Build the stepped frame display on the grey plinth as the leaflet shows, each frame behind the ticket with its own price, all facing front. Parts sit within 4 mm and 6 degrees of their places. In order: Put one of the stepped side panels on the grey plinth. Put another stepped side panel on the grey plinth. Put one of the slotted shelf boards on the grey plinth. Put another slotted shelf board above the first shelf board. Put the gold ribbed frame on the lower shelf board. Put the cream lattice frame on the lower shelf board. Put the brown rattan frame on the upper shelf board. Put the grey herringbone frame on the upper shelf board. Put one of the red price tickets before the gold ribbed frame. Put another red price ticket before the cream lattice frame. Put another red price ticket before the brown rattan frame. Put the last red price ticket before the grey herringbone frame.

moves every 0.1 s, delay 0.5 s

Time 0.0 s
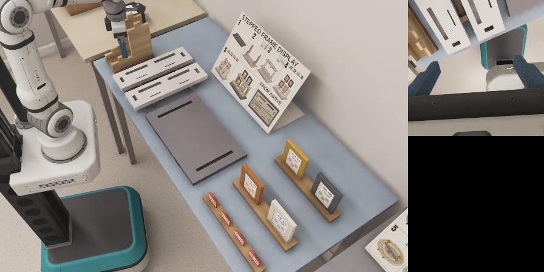C553 R425744537500600500521500402110e374654466

hold
B500500498
B500500491
B500500481
B500500469
R501500499 B500500457
B499500445
B499500434
B500500425
R501500500 B500500415
B499500405
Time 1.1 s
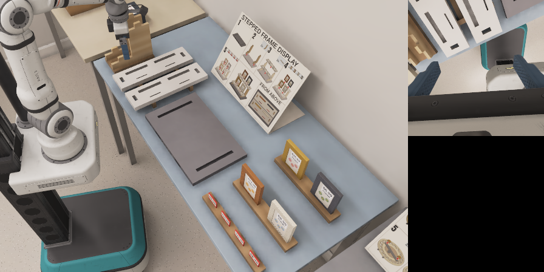C553 R429744534500600500517500401110e375654465

R500500500 B499500399
B500499394
R501500498 B500499386
R500500499500501500500 B499501382
B500499380
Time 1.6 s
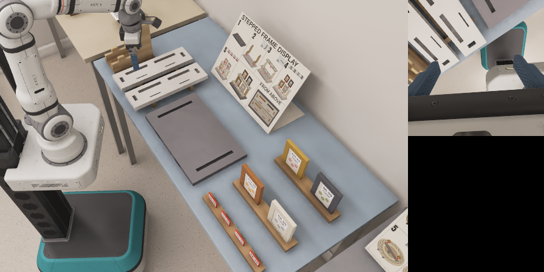C553 R443744518500600500497500400110e375654461

B501497382
B497501383
B496500385
B500494397
B500496399
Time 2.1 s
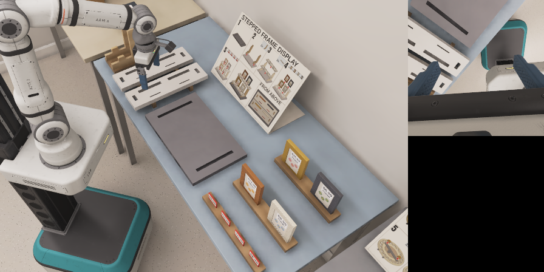C553 R456744491500600499468499405110e376654455

B499498402
B504493414
B504494425
B500498438
R501500510499499500500 B499496445
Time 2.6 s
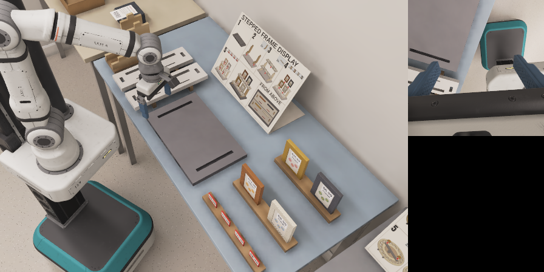C553 R461744457500600500437500422110e374654452

B498493453
B496494458
B497494465
B499492476
R500500497 B499493488
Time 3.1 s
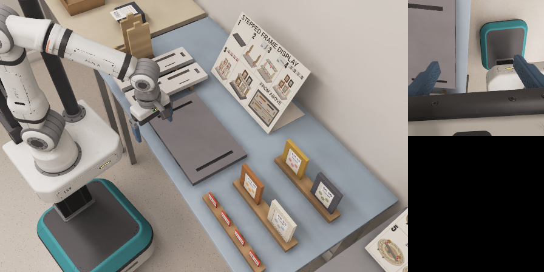C553 R460744435500600500424500435110e373654447

B500493499
B503493511
R500500499 B505493525
B507493542
R500500502 B508494557
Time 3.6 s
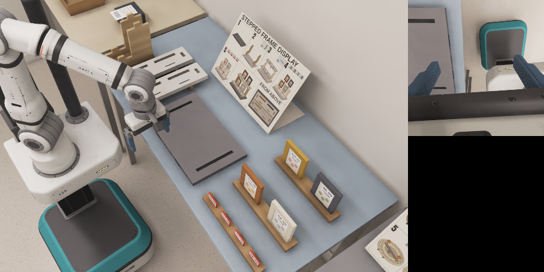C553 R459744429500600500420500440110e372654446

B510495570
R500500501 B513495582
B514495594
B515496605
R499499501500499500500 B517497615
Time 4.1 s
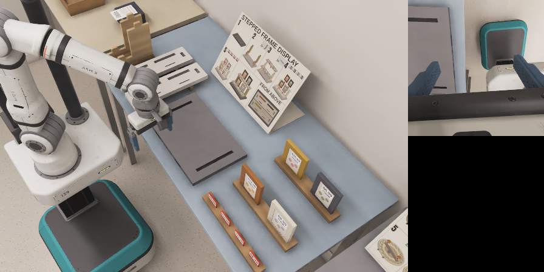C553 R461744432500600500423500436110e374654444

B519499623
B518498629
R498500500 B517498635
B520503634
B521504634
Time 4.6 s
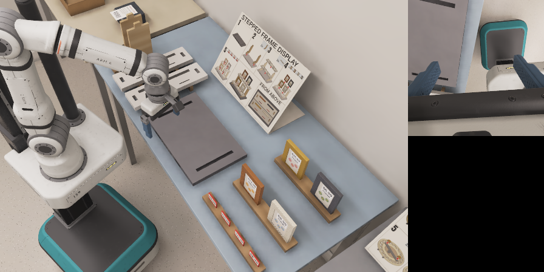C553 R469744448500600500438500422110e382654443

B519500628
B519502627
B522507616
B517502605
B515501603
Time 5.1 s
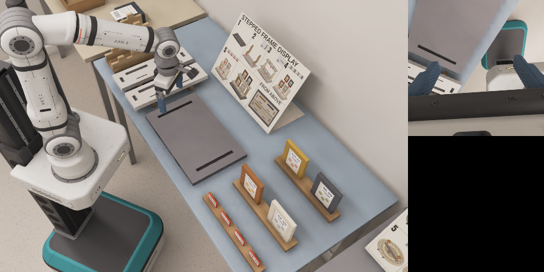C553 R475745477499600499465499406110e392654443

B517506594
R507504507 B514505585
B512501576
B513504571
R503502503 B511506560
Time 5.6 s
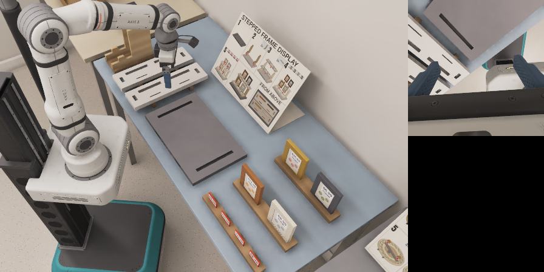C553 R466743503501600501498501400110e401654447

B507503548
B506504541
R500499499 B504506529
B501505519
R500499498500501500500
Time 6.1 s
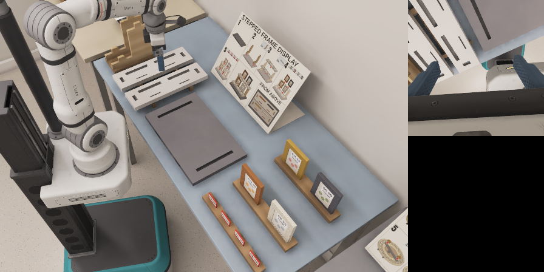C553 R461745524500600499520499402110e407654452

R499498497
hold
hold
hold
hold
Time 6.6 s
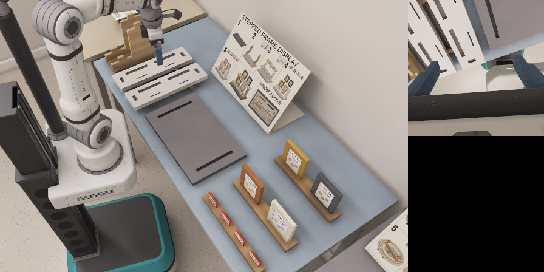C553 R455744527500600500526500404110e408654454

hold
hold
hold
hold
R495502512501498498482 B500500500
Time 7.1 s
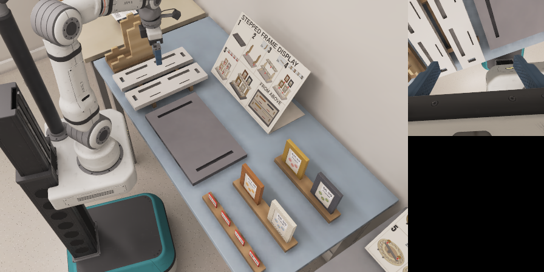C553 R456744528500600500526500404110e409654454

R489504525502495496468
R483507537502494495500
R478507543502494495465
R477508547503494495500
R478508548503494495477
R478508548502494496500
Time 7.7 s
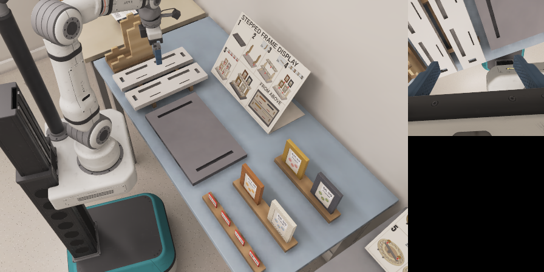C553 R454745533503600501530500405105e410654456

R477508548502495496490
R477508548503495496500
R477508547503494496500
R477508547503494495500
R479508546503494495500
